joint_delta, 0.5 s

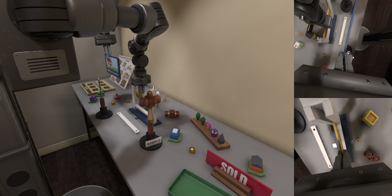R joints 91 -10 -119 75 -61 8 92, 508 34 141, 0 0 -100, 100 -9 0, 4. L joints 116 39 -100 136 -64 17 97, 384 166 366, -2 -26 -97, -100 8 0, 4. Torso joints 813. Camera 15 -683 489, 55 74 -39, 80 -61 -3

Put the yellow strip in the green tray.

R613524568572440572535496 L500500500501500499501496
